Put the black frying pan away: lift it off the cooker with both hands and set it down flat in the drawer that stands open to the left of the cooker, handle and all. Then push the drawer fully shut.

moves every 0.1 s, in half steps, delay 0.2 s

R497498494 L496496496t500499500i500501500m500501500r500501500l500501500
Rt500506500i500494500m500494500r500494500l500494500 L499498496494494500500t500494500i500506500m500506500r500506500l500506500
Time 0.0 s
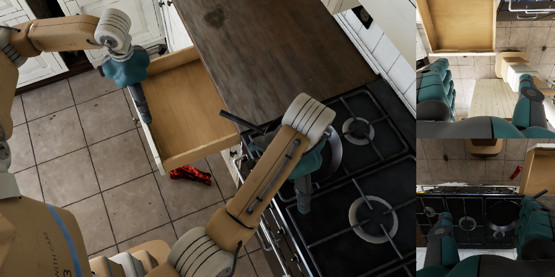C565 R541714330500600500462500592156t500404681i543593684m514593684r486593684l457593684e491678269 L440733401500600500538500408157t500597680i543407683m514407683r486407683l457407683e359687404

R500498494504500499500t500511500i500489500m500489500r500489500l500489500 L500504497486486500500t500488500i500512500m500512500r500512500l500512500
R503498494507500498500t500511500i500489500m500489500r500489500l500489500 L503508497476474499500t500488500i500512500m500512500r500512500l500512500
R504500496507500498500t500510499i500489500m500489500r500489500l500489500 L507510496466462498500t500489500i500511500m500511500r500511500l500511500
R506500497506500497500t500509499i500489500m500489500r500489500l500489500 L514508497458452498500t500490499i500511500m500511500r500511500l500511500
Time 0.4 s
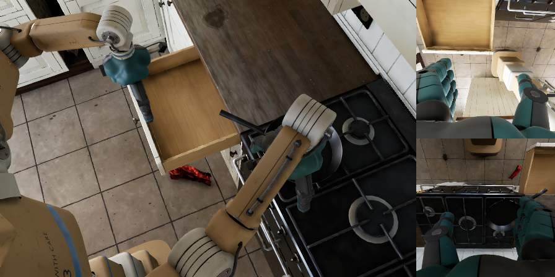C565 R541715329500600502462498592145t500413681i543583684m514583684r486583684l457583684e491679268 L440734401500599489548491413145t500587681i543417684m514417684r486417684l457417684e359688404

R507500496506500497500t500510499i500489499m500489499r500489499l500489499 L520504500453446497500t500490500i500511500m500511500r500511500l500511500
R510500496508500497500t500510499i500490499m500490499r500490499l500490499 L524500504452442495500t500490500i500511500m500511500r500511500l500511500
R510502496511498497500t500510500i500489500m500489500r500489500l500489500 L530496506452444495500t500490500i500511500m500511500r500511500l500511500
R511502497511498497500t500511500i500488500m500488500r500488500l500488500 L534494508450444494500t500490500i500511500m500511500r500511500l500511500
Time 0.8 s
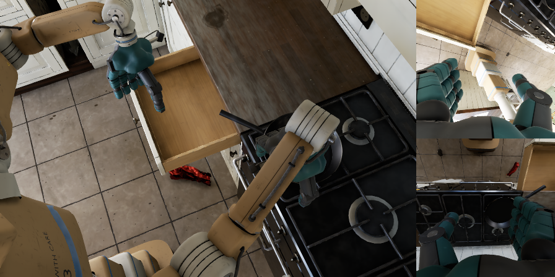C565 R544715330502600507462494592121t500423681i543570683m514570683r486570683l457570683e492682267 L446736401513590458576464447121t500577681i543430684m514430684r486430684l457430684e357689403

R514502497511500497500t500511500i500488500m500488500r500488500l500488500 L537492508452444492500t500490500i500511500m500511500r500511500l500511500
R517502497511500497500t500511500i500488500m500488500r500488500l500488500 L538490512450444491500t500490500i500511500m500511500r500511500l500511500
R517502497513500496500t500511500i500488500m500488500r500488500l500488500 L543488513449444493500t500490500i500511500m500511500r500511500l500511500
R517504500515500495500t500511500i500488500m500488500r500488500l500488500 L543488513447446491500t500490500i500511500m500511500r500511500l500511500
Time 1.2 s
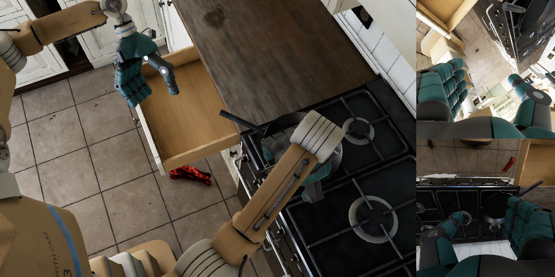C565 R548716331504599515461488591097t500434681i543557683m514557683r486557683l457557683e493685264 L455735403540567438586449500098t500566681i543443684m514443684r486443684l457443684e355692402

R520504500515500495500t500511500i500488500m500488500r500488500l500488500 L543490510446448490500t500490500i500512500m500512500r500512500l500512500
R521504498515498495500t500511500i500488500m500488500r500488500l500488500 L544492506445450491500t500490500i500512500m500512500r500512500l500512500
R523504500518498495500t500511500i500488500m500488500r500488500l500488500 L544492503443452490500t500489500i500505500m500505500r500505500l500505500
R523506500518500495500t500512500i500488500m500488500r500488500l500488500 L542492499442454488500t500489500i500505500m500505500r500505500l500505500
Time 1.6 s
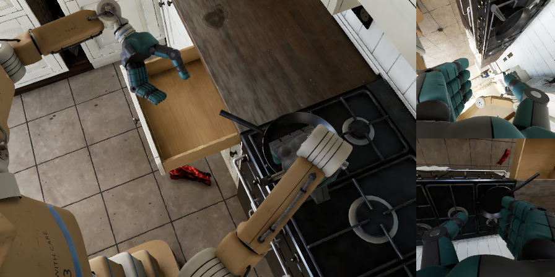C565 R553718332507596526460479589072t500445681i543543684m514543684r486543684l457543684e495689260 L466733406569537437572456553075t500556681i543456684m514456684r486456684l457456684e352700398

R525506500518500495500t500512500i500489500m500489500r500489500l500489500 L541492495439456491500t500489500
R525506500520500494500t500512500i500495500m500495500r500495500l500495500 L539490491436458491500t500498499i500503499m500503499r500503499l500503499
R525506500518500493500t500512500i500496500m500496500r500496500l500496500 L537488488436460491500t500490498i500506499m500506499r500506499l500506499
R524506501518500493500t500504500i500499500m500499500r500499500l500499500 L534486485435462490500t500495500i500501500m500501500r500501500l500501500
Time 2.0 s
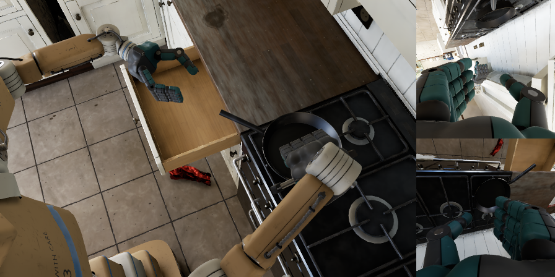C565 R559720333510591539459468585048t500457681i543530684m514530684r486530684l457530684e497693255 L476731407589506454546486587061t500547681i543460684m514460684r486460684l457460684e348712391

R524504501520500494500t500506498i500495499m500495499r500495499l500495499 L532484484433464491500t500493499i500502500m500502500r500502500l500502500
R525506500520498494500t500503500i500499500m500499500r500499500l500499500 L529482484432468493500t500499500i500498500m500498500r500498500l500498500
R525506500518498495500t500506500 L527480484432470493500
R527506501518500495500 L528480485431472494500
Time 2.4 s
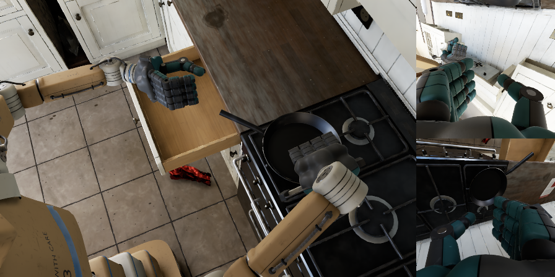C565 R565722335513585551456458580038t500463680i543528683m514528683r486528683l457528683e497698250 L484728406597484483522533592053t500541680i543463683m514463683r486463683l457463683e344725380

R526506502520500494500t500504499i500499500m500499500r500499500l500499500 L528482488429476496500
R523506502518500493500t500510497i500496499m500496499r500496499l500496499 L528484491429480499500
R521506501517500494500t500502500i500501500m500501500r500501500l500501500 L528486491428482500500
R518504501515500495500i500501500m500501500r500501500l500501500 L527488492434486500500
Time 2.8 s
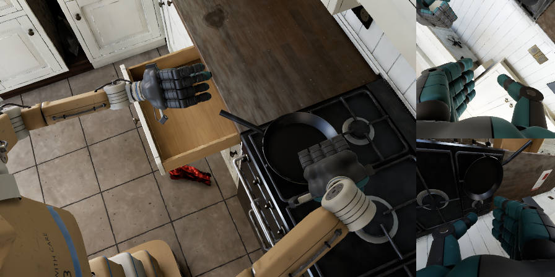C565 R572724336516576562455450573033t500468680i543527683m514527683r486527683l457527683e498700247 L491726406597480512508576564055t500542680i543461683m514461683r486461683l457461683e346735369

R514504497511500497500 L525492491446492501500
R510502498510500496500 L524494492453494502500
R510500498510500496500 L525498494449494507500
R513500498511500497500 L537504491438494510500
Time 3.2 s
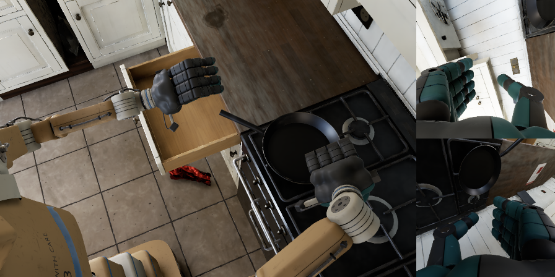C565 R576725337518570569453444568033t500469680i543528683m514528683r486528683l457528683e499702244 L498727405596490526503597524055t500542680i543461683m514461683r486461683l457461683e353741364

R516502498511500497500 L551512488430494513500
R516504498511500497500 L561514486427496516500
R513502498511500497500 L562514487428496520500
R510502498511500497500 L561512489428496525500
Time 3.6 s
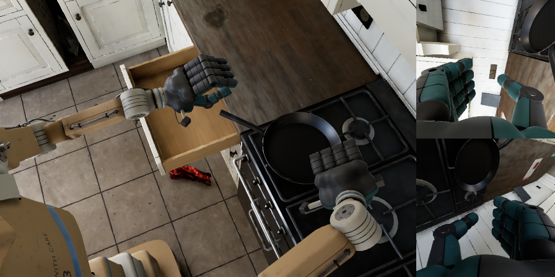C565 R580726338519564575452440564033t500469680i543528683m514528683r486528683l457528683e499702243 L509730404595513530495596473055t500542680i543461683m514461683r486461683l457461683e367743365

R507500498510500496500 L556504488431494528500
R506498497508500497500 L552490489434492531500
R504498496507500498500 L545478488437490534500
R504498496506500497500 L534466488445490534500
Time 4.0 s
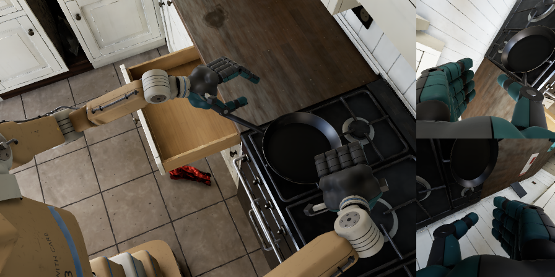C565 R583727339520558579450436559033t500469680i543528683m514528683r486528683l457528683e500703241 L523733402588545518482566427055t500542680i543461683m514461683r486461683l457461683e388737374

R503498497504500499500 L520464488457490528500
R500498497 L507468490471492519500
R496494496503500500500 L501474493482496513500
hold
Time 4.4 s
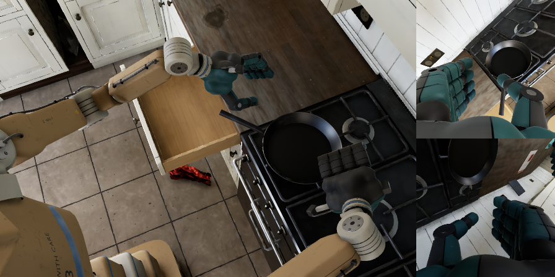C565 R585728339520555581450435557033t500469680i543528683m514528683r486528683l457528683e500702241 L528727400576565505478532408055t500542680i543461683m514461683r486461683l457461683e405725382

R494496494501500499500
hold
L499496496
R494498494 L499498496
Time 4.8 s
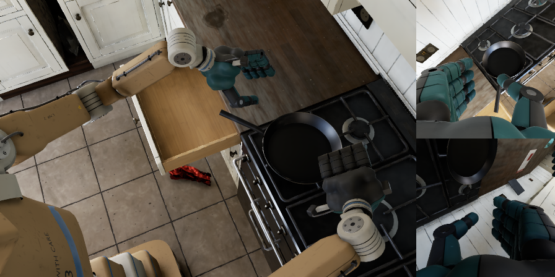C565 R585728339521554581449435556033t500469680i543528683m514528683r486528683l457528683e500702241 L528726400574567503477528407055t500542680i543461683m514461683r486461683l457461683e407723383

R494504494e507486510 L499506496e514508494
R493514496e507496510 L499516496e515518495
R493526496e507508510 L497526497e515528495
R493536496e506516511 L499534499e513536496
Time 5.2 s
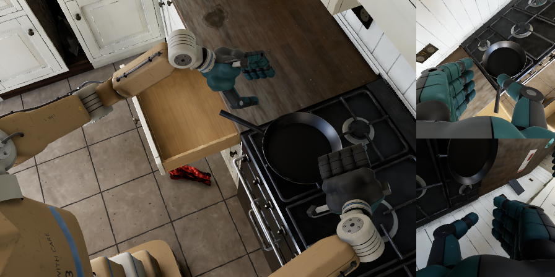C565 R585730339521554581449435556033t500469680i543528683m514528683r486528683l457528683e500704241 L528728400574567503477529407055t500542680i543461683m514461683r486461683l457461683e407725382

R494544494e506518511 L499544499e513540493
R494542494e506516511 L499542496e513540493
R494534494e507516510 L499534496e513536496
R493530496e507516510 L497530497e514534497
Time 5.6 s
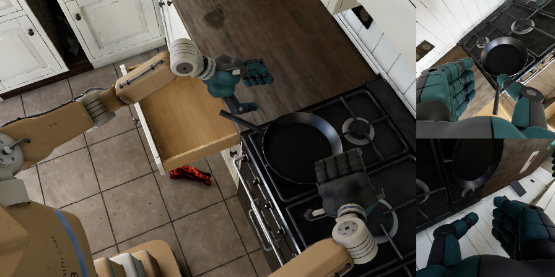C565 R585740339521554581449435556033t500469680i543528683m514528683r486528683l457528683e500713241 L528738400574567503477528407055t500542680i543461683m514461683r486461683l457461683e407734382

R493532496e507516510 L497532497e514536497
R493534496e507516510 L497534497e514536497
R496532496e507514510 L497532497e514536497
R496534496e507516510 L497534497e514536497
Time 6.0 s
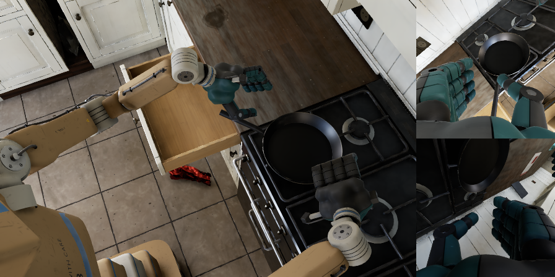C565 R585748339521554581449435556033t500469680i543528683m514528683r486528683l457528683e500721241 L528746400574567503477529407055t500542680i543461683m514461683r486461683l457461683e407742382

R494534494e507518510 L499534496e514536497
R494532494e507518510 L499532496e515536495
R494532494e507518510 L499534496e514536497
R494534494e507518510 L497534497e514536497
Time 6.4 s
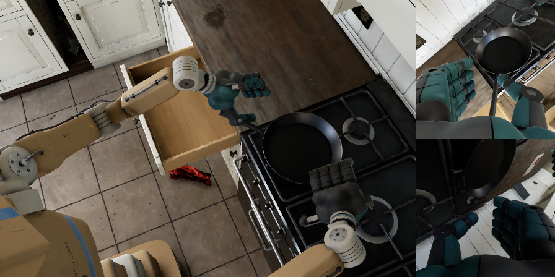C565 R585757339521554581449435556033t500469680i543528683m514528683r486528683l457528683e500730241 L528754400574567503477529407055t500542680i543461683m514461683r486461683l457461683e407751382

R493536496e507520510 L499536499e514536497
R493534496e507520510 L499534499e514536497
R496534496e507518510 L497534497e514536497
R496534496e507518510 L497532497e514538497
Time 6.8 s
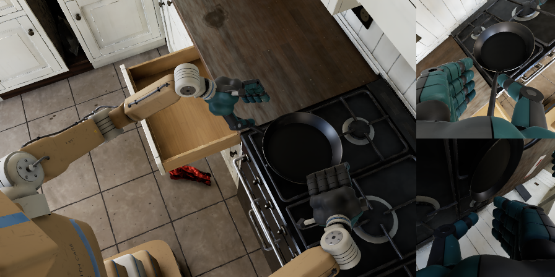C565 R585765339521554581449435556033t500469680i543528683m514528683r486528683l457528683e500739241 L528763400574567503477529407055t500542680i543461683m514461683r486461683l457461683e407759382

R494534494e507522510 L499536496e514538497
R494534494e506522508 L499534496e514538497
R496534496e507520510 L497532497e513536498
R494528497e507520510 L497528497e514534500
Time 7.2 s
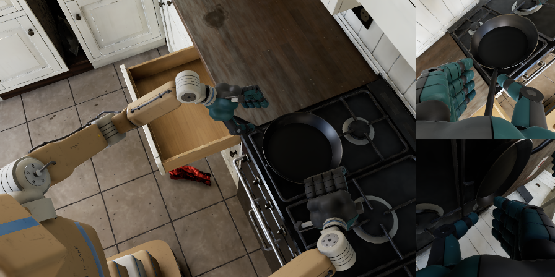C565 R585774339521554581449435557033t500469680i543528683m514528683r486528683l457528683e500748241 L528772400574567503477529407055t500542680i543461683m514461683r486461683l457461683e407768382

R494520497e509520508 L499522496e516532501
R494510494e509508508 L499512496e517520500
hold
hold
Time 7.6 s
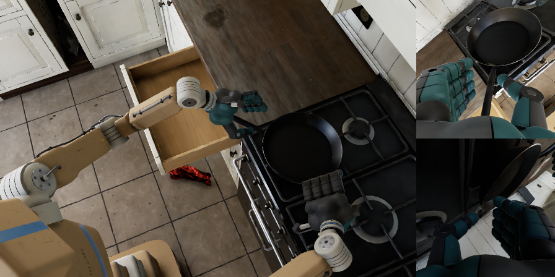C565 R585780339521554581449435557033t500469680i543528683m514528683r486528683l457528683e500755241 L528777400574567503477528407055t500542680i543461683m514461683r486461683l457461683e408775383

hold
hold
L499498499
hold
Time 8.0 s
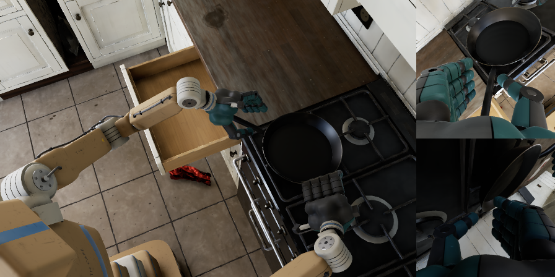C565 R585779339521554581449435556033t500469680i543528683m514528683r486528683l457528683e500755241 L528777400574567503477529407055t500542680i543461683m514461683r486461683l457461683e408774383

hold
Re507486510 Le516502498
Re509490508 Le516506501
R496494496e509494508 Le517508502
Re510496510 L499494499e518508504
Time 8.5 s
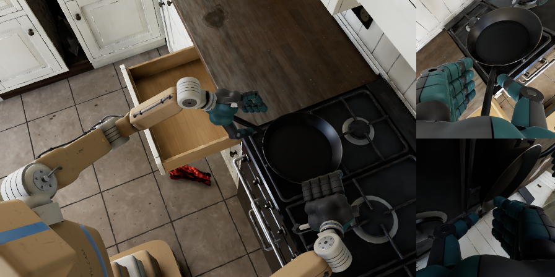C565 R585780339521554581449435556033t500469680i543528683m514528683r486528683l457528683e501756241 L528777400574567503477529407055t500542680i543461683m514461683r486461683l457461683e408775384

Re510500510 Le520510505
Re511502508 Le520512505
Re511504508 Le521514507
Re511506508 Le521516507
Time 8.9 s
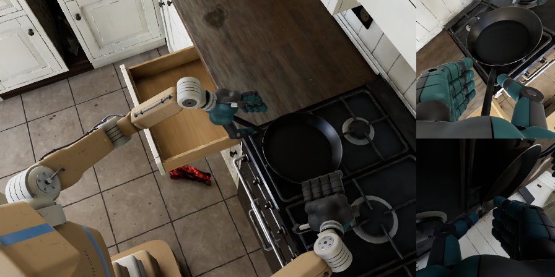C565 R585779339521554581449435557033t500469680i543528683m514528683r486528683l457528683e502760241 L528777400574567503477529407055t500542680i543461683m514461683r486461683l457461683e409777386

Re513508510 Le523514508
Re513508510 Le523514508
Re513508510 Le524516507
R497494497e513508510 L500494497e524516507
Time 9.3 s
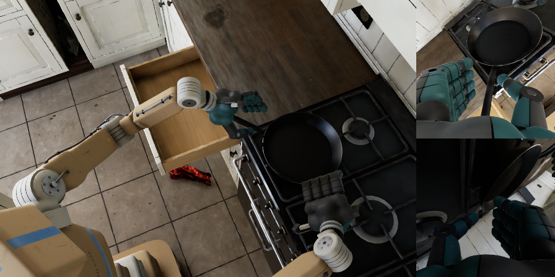C565 R585779339521554581449435557033t500469680i543528683m514528683r486528683l457528683e503766241 L528777400574567503477528407055t500542680i543461683m514461683r486461683l457461683e411781388

Re513510510 Le524516507
Re514510508 Le524516507
Re513510510 Le524516507
Re513510510 Le524516507
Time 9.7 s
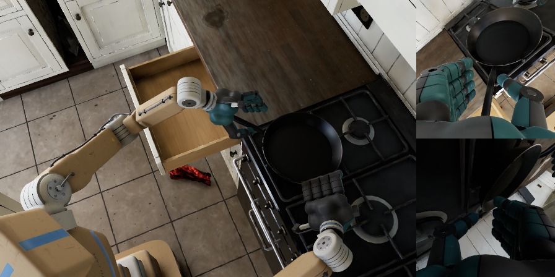C565 R585779339521554581449435557033t500469680i543528683m514528683r486528683l457528683e505771241 L528777400574567503477528407055t500542680i543461683m514461683r486461683l457461683e414784391

Re513510510 Le524516507
Re513510510 Le526516505
Re513510510 Le526516505
Re513508510 Le526518505
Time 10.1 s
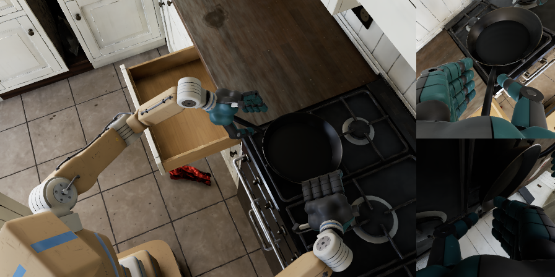C565 R585779339521555581449435557033t500469680i543528683m514528683r486528683l457528683e508776242 L528777400574567503477528407055t500542680i543461683m514461683r486461683l457461683e416787394

Re513510510 L499496499e526518505
Re513510510 Le527518504
Re513510510 Le527518504
R497496497e513508510 Le526518502
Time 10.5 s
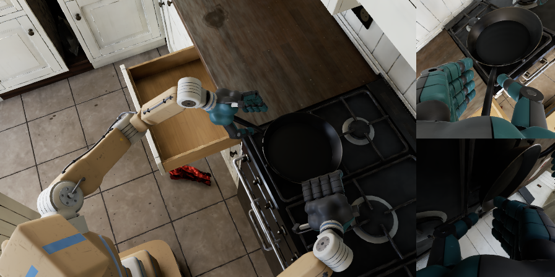C565 R585779339521555581449435557033t500469680i543528683m514528683r486528683l457528683e510781242 L528777400574567503477528407055t500542680i543461683m514461683r486461683l457461683e419791397

Re510504510 Le523516500
Re507502510 L499498496e521514498
Re506500508 Le520512497
R496498496 L499498499
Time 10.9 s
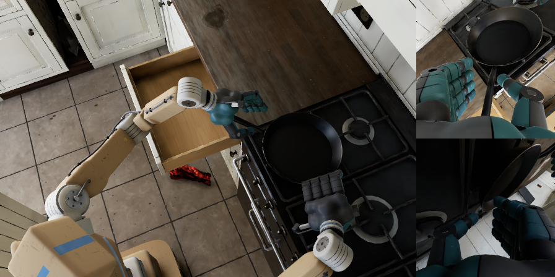C565 R585779339521555581449435557033t500469680i543528683m514528683r486528683l457528683e513785243 L528777400574567502477528407055t500542680i543461683m514461683r486461683l457461683e422793399

Re504496507 Le517508494
R499500496 L497498497
hold
R497496497
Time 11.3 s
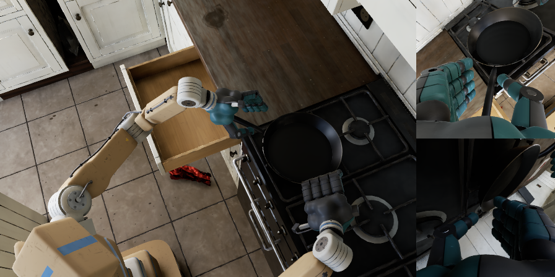C565 R584779339521555581449435557033t500469680i543528683m514528683r486528683l457528683e513786243 L528777400574567502477528407055t500542680i543461683m514461683r486461683l457461683e423794399

hold
hold
hold
R507504510 L510512498t500497500i500503500m500503500r500503500l500503500
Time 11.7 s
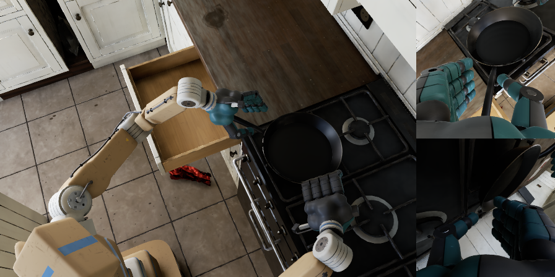C565 R584779339521554581449435557033t500469680i543528683m514528683r486528683l457528683e513786243 L528777400574567502477528407055t500542680i543461683m514461683r486461683l457461683e423794399

R519508524 L518528501t500495500i500505500m500505500r500505500l500505500
R528514538 L521542501
R528520543 L518546501500498500500t500495500i500505500m500505500r500505500l500505500
R516528541 L511540503t500501500i500505500m500505500r500505500l500505500
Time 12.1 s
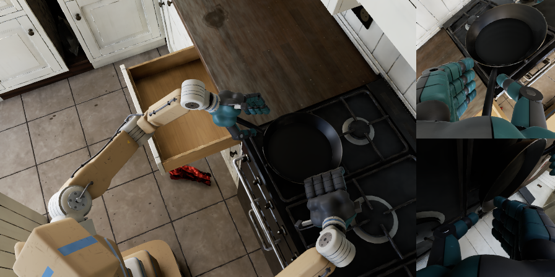C565 R589782345520554581449435556033t500469680i543528683m514528683r486528683l457528683e513780247 L532783400574567502477528407049t500539680i543465683m514465683r486465683l457465683e424798397

R503534531 L506532503t500501500
R492532520 L501522499i500504500m500504500r500504500l500504500
R489524509t500503500i500498500m500498500r500498500l500498500 L500516497i500504500m500504500r500504500l500504500
R486520503t500505500i500496500m500496500r500496500l500496500 L500508497i500504500m500504500r500504500l500504500
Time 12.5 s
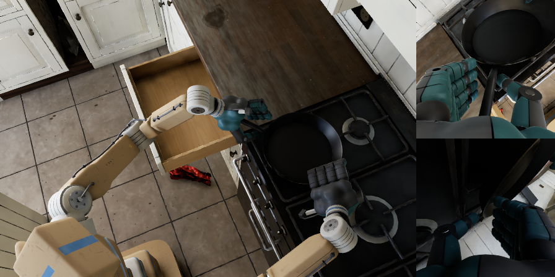C565 R592789353520555581449435556033t500469680i543528683m514528683r486528683l457528683e511774253 L534792401574568503478528407043t500539680i543470683m514470683r486470683l457470683e424803395

R484518502500502500500i500496500m500496500r500496500l500496500 L500500497i500504500m500504500r500504500l500504500
R487510499t500505500i500496500m500496500r500496500l500496500 Li500504500m500504500r500504500l500504500
Rt500502499i500499500m500499500r500499500l500499500 Li500504500m500504500r500504500l500504500
Rt500508497i500497499m500497499r500497499l500497499 Li500504500m500504500r500504500l500504500
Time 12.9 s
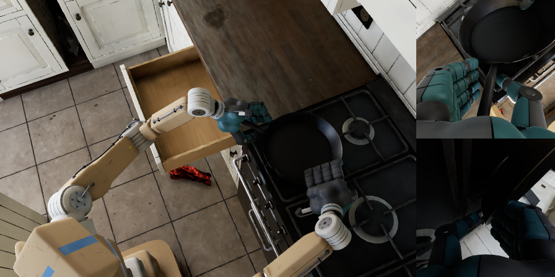C565 R590793354521555581450435557025t500473680i543524683m514524683r486524683l457524683e510779254 L534793401574567503478528407039t500539680i543475683m514475683r486475683l457475683e424804395

Rt500501500i500501500m500501500r500501500l500501500 Li500504500m500504500r500504500l500504500
Rt500506499i500498500m500498500r500498500l500498500 Li500504500m500504500r500504500l500504500
Rt500509497i500496499m500496499r500496499l500496499 Li500504500m500504500r500504500l500504500
Rt500511496i500495499m500495499r500495499l500495499 L499494496i500504500m500504500r500504500l500504500
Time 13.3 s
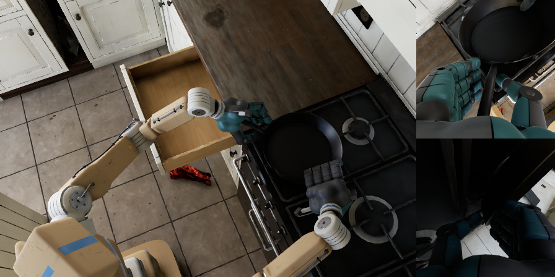C565 R590793354521555581450435557020t500477679i543523683m514523683r486523683l457523683e510779254 L534793401574567503478528407034t500539680i543479683m514479683r486479683l457479683e424804395

R491494492t500498501i500501500m500501500r500501500l500501500 L497492494i500504500m500504500r500504500l500504500
R490494490t500493503i500502501m500502501r500502501l500502501 L497492494i500504500m500504500r500504500l500504500
Rt500491504i500502501m500502501r500502501l500502501 Li500504500m500504500r500504500l500504500
Rt500494502 Li500504500m500504500r500504500l500504500
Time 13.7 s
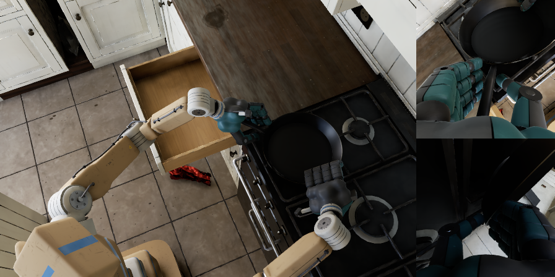C565 R590793354521555581450435557014t500481678i543521683m514521683r486521683l457521683e510780253 L534793401574567503478528407030t500539680i543484683m514484683r486484683l457484683e424804395

Rt500497501 Li500504500m500504500r500504500l500504500
Rt500502500i500499500m500499500r500499500l500499500 Li500504500m500504500r500504500l500504500
Rt500505500i500496500m500496500r500496500l500496500 Li500504500m500504500r500504500l500504500
Li500504500m500504500r500504500l500504500
Rt500505500i500496500m500496500r500496500l500496500 Lt500495500i500501500m500501500r500501500l500501500
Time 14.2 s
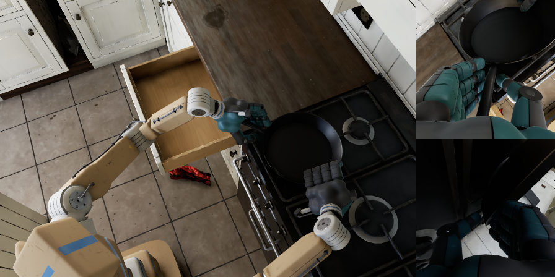C565 R590793354521555581450435557019t500476680i543521683m514521683r486521683l457521683e510780253 L534793401574567503478528407025t500539680i543489683m514489683r486489683l457489683e424804395

Rt500505500i500496500m500496500r500496500l500496500 Lt500487497i500503498m500503498r500503498l500503498
Rt500505500i500496500m500496500r500496500l500496500 Lt500478494i500507497m500507497r500507497l500507497
Rt500505500i500496500m500496500r500496500l500496500 Lt500475492i500509496m500509496r500509496l500509496
Rt500500499i500496500m500496500r500496500l500496500 Li500509497m500509497r500509497l500509497
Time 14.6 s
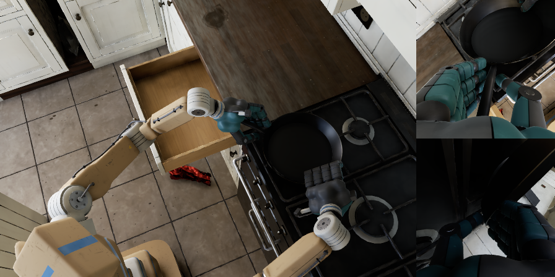C565 R590793354521555581450435557009t500481680i543516683m514516683r486516683l457516683e510780253 L534793401574567503478528407016t500533679i543492682m514492682r486492682l457492682e424804395

Rt500499499i500496500m500496500r500496500l500496500 Lt500486496i500507498m500507498r500507498l500507498
R493494496i500496500m500496500r500501500l500496500 Li500507499m500507499r500507499l500507499
Ri500496500m500496500l500496500 Lt500491498
Rt500502499i500501500m500501500r500501500l500501500 Lt500490497i500507499m500507499r500507499l500507499
